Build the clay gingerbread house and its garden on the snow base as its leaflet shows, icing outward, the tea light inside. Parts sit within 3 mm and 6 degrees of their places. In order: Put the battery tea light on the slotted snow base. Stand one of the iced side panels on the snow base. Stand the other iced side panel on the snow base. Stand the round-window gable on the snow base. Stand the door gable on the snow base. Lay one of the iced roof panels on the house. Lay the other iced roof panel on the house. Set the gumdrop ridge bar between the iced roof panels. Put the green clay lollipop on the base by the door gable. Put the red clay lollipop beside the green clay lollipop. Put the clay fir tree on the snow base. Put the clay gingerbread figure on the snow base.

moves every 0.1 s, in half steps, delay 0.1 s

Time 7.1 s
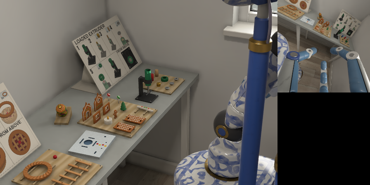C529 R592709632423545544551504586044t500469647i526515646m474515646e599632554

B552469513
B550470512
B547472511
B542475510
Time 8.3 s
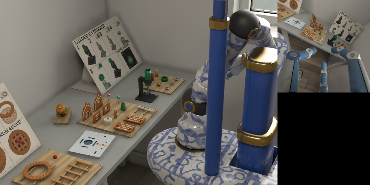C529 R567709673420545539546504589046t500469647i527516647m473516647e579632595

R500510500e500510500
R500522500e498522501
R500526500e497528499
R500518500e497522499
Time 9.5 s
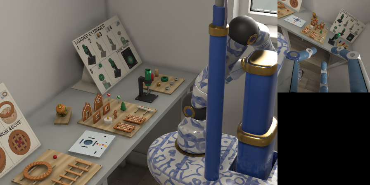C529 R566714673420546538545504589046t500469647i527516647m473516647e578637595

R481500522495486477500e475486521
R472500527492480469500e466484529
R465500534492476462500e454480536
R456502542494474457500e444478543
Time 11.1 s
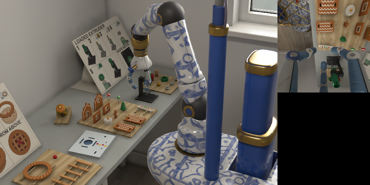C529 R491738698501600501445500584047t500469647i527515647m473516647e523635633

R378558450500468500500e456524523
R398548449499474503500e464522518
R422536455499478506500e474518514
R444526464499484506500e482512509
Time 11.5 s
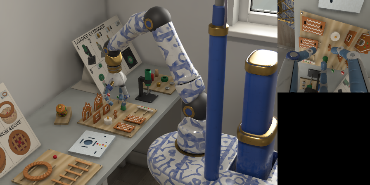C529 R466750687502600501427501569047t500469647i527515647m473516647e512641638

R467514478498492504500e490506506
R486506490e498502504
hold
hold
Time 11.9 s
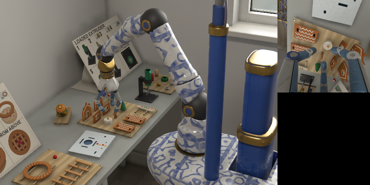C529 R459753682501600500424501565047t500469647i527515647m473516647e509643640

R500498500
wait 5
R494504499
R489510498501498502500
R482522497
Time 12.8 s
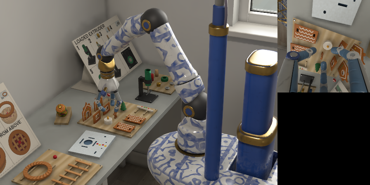C529 R459753682500600500424500565047t500469647i527515647m473516647e509643640

R480528498
R486526500
R494518499
R499508498
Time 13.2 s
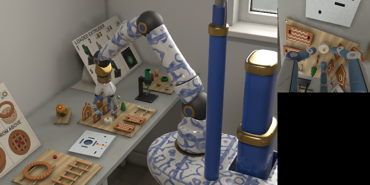C529 R455758682500600500423500564047t500469647i527515647m473516647e505646642

hold
R500500500
hold
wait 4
R502510499
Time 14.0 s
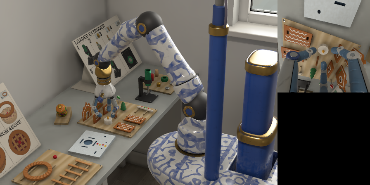C529 R455760682499600500423500564047t500469647i527515647m473516647e505646642

R503520501501500502500
R503526501
R502528499501500502500
R500526500
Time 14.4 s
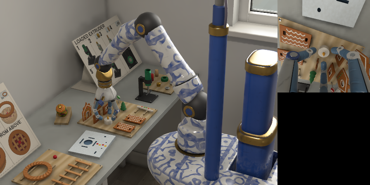C529 R455763682499600500423499564047t500469647i527515647m473516647e504647643

R500520500
R500510500
hold
R500500500
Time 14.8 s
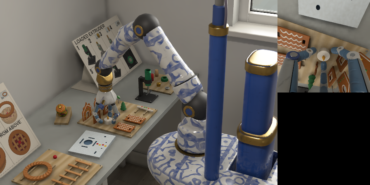C529 R455768682498600501423498564047t500469647i527515647m473516647e502649645

Rt500505500i496498500m505498500
hold
Rt500505500i495498500m505497500
Rt500505500i495498500m504497500
Rt500505500i496497500m504497500
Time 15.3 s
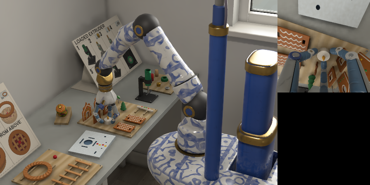C529 R455768682498600501423498564037t500474647i524514647m477514647e502649645

Rt500502499i498498499m503499499
Rt500504498i494496497m506496497
Rt500508496i490494495m510494495
Ri489494495m510494495
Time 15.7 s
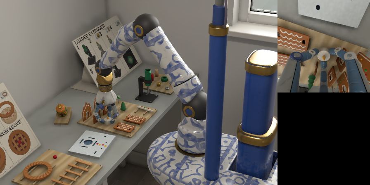C529 R455768682498600501423498564033t500476647i522512647m479512647e502649645

Rt500508497
hold
hold
R500490500
R498482497
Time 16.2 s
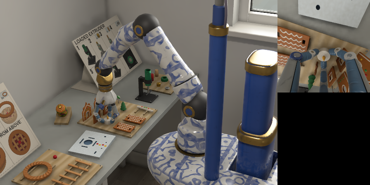C529 R455768682498600501423498564030t500477646i521512646m480511646e502649645

R490474480
R481474462
R469482439
R459492424
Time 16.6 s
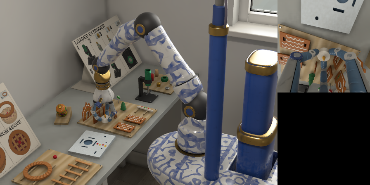C529 R452762676498600501423498564030t500477646i521512646m480511646e503647641

R455498418499500498500
R455500415
R456500416
R459500421
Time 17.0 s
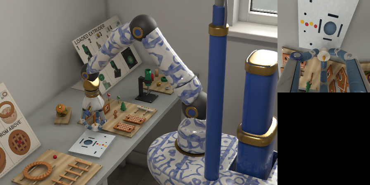C529 R443762658499600500423499564030t500477646i521512646m480511646e500646633

R467504438
R475510454
R484514472
R492516488
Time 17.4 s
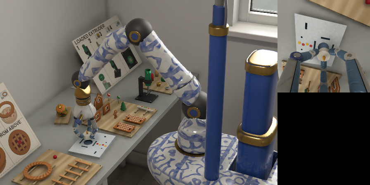C529 R437763646499600500423499564030t500477646i521512646m480511646e496647627

R499510498
R500504500
hold
hold
hold
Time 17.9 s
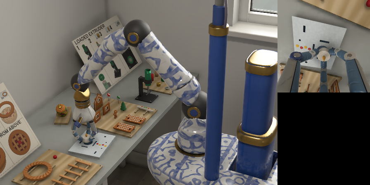C529 R436765644499600500423499564030t500477646i521512646m480511646e494648627

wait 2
R504504500498500501500
R506506498
R505506497497498502500
R503504498
R503504501
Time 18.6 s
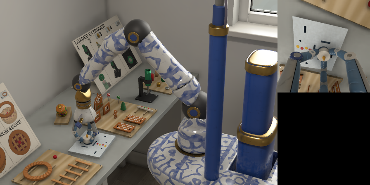C529 R437766644498600499423500564030t500477646i521512646m480511646e494648628

R502504499
R502504499
R500504500
R500504500
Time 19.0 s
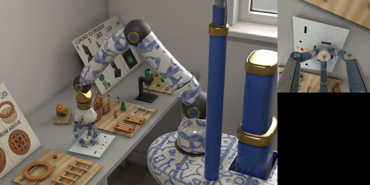C529 R437767644498600498423500564030t500477646i521512646m480511646e494648628

R500504500
hold
hold
hold
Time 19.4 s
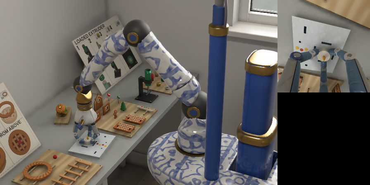C529 R437768644498600498423500564030t500477646i521512646m480511646e494649628

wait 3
R500502500
R500504500t500506498i492496497m507496497
Rt500502499i497499499m502499499
Rt500499500i501500500m499500500
R501500502t500499500i501500500m499501500
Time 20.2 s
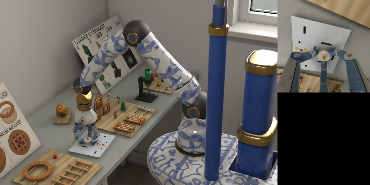C529 R437769644498600498423500564031t500477646i521512646m479512646e493649628

Rt500498500i502501500m499501500
R500500500t500498500i502501500m498501500
Rt500497500i502501500m497502500
Rm497502500
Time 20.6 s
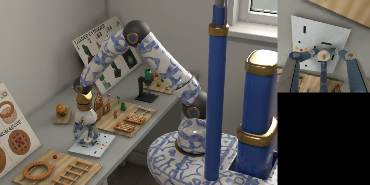C529 R437769644498600498423500564035t500474646i523513646m478512646e494649628

hold
Rm499500500
hold
R500498500
R500490500
R499480503m500501500
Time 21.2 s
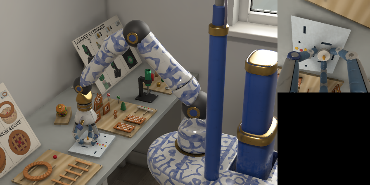C529 R437769644498600498423500564040t500472646i524514646m476514646e494649628

R500464512500498500500t500499500i501501500m499501500
R504452526500496500500t500502500i498499500m501500501
R507458555500492500500t500508501i493496501m506497501
R509474582501490497500t500501500i499499500m501500500
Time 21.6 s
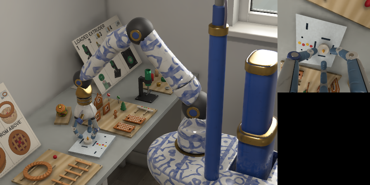C529 R437762647498600498422499562040t500472646i524514646m475514646e497646628

R511482595501488497500t500504499i494496498m506496498
R512484597502488499500t500504500i496498500m503498500
R511484600502488499500t500504500
R509484596502488499500t500503501i498499501m503499501
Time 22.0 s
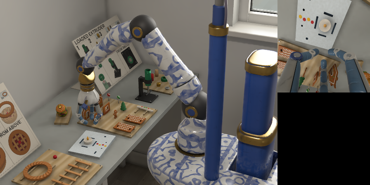C529 R440757666499600499417500556028t500478646i518510646m481511646e499647636

R510488583502488499500t500502499i498499499m502499499
R508494568503492498500t500506498i493496497m507496497
R505506542502496499500t500501499i498499499m501499499
R502514518t500503499i496497498m504497499
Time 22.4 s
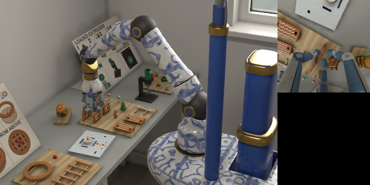C529 R442754684500600500413500549020t500482646i515509646m484509645e500651645

R500510504t500498502i503502502m498501502
hold
R500500500t500498501
hold
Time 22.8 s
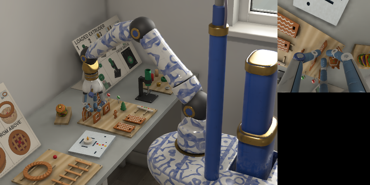C529 R442756687500600500412500548017t500483646i514508646m485508646e499652646

hold
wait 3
R500506500501498502500
R502512499499498503500
R502518499499500503500
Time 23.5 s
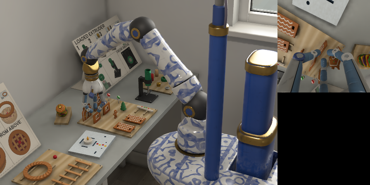C529 R442757687499600500412499548021t500482647i516509647m484509647e499652646

R502522499
R499520498
R500514500
R500508500
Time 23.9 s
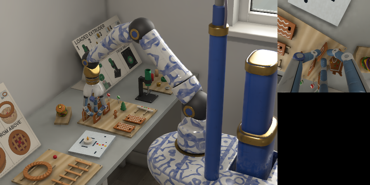C529 R442761686498600500412498548021t500482647i516509647m484509647e498654647

hold
hold
Rt500503500i497498500m503499500
Rt500505500i495497500m504497500
Rt500505500m505497500
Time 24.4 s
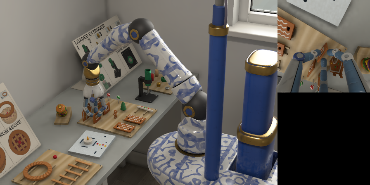C529 R442762686498600500412498548020t500482647i516509647m484509647e498654647

Rt500505500i495497500m505497500
Rt500505500i495497500m505497500
Rt500500499i495497500m505497500
Rt500499499i494496499m500499499
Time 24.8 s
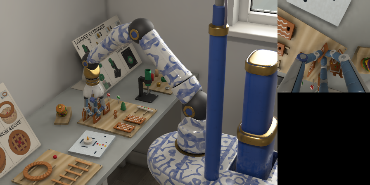C529 R442762686498600500412498548008t500488647i510506648m490506647e498654647

Rt500504499i496497498m503498498
Rt500509497i495496496m506496496
Rt500512495i492494494m510493494
Rt500511495i492492494m510492494
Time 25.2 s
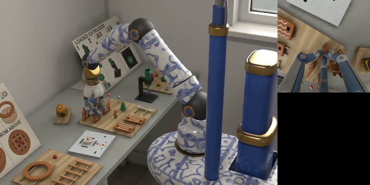C529 R442762686498600500412498548004t500488647i506505647m492506646e498654647

Ri492492494
Rm508493495
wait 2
R500488500
R501476497500502500500i493492494m507492495
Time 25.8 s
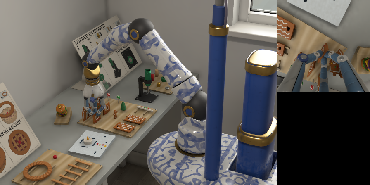C529 R442762686498600500412498548002t500489647i506505647m493505646e498654647

R500460488498510501500
R496452479498518501500
R494458468498528501500
R493472459498534501500
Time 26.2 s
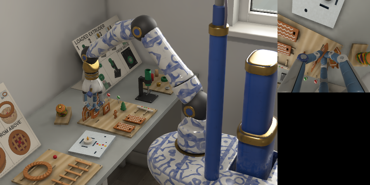C529 R441753683497600499417498556002t500488647i506505646m493505646e500650644

R493486455497536499500
R494494457497538499500
R494498457497538499500i494491495m506492495
R494498457497538499500
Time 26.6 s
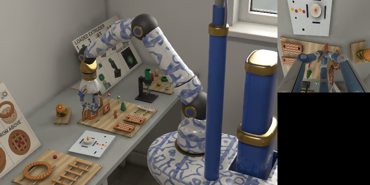C529 R440751674497600498436500577002t500488647i506505646m493505646e501647638

R494500457497536499500i490493494m510494494
R492500458497536499500
R494500457497538499500
R494498457497538499500
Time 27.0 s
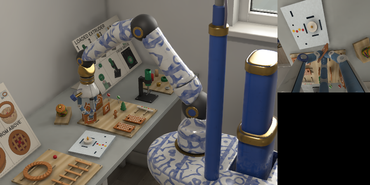C529 R439751664497600497459502591002t500489647i506505646m494505646e500645633

R494498457497536499500
R494500457497536499500
R494500457497538499500
R494500457497538499500
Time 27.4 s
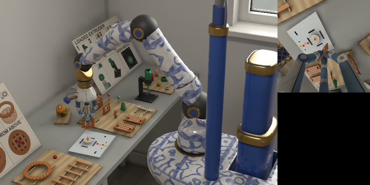C529 R437751654497600495487504599002t500489647i506505646m494505646e500644627

R492498458497536499500
R492500458497536499500m508493494
R494506457496536498500
R495512458496534498500
